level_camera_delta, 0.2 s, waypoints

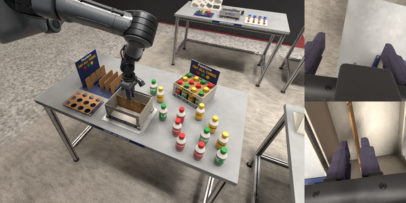R -118 702 789, 0 100 0, -42 0 -91, 20. L -489 541 1456, 4 100 5, 92 -2 -38, 94. Base. Camera 826, 1 68 73, 100 -1 0

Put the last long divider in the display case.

R488459512500493500524 L500500500 B500500500
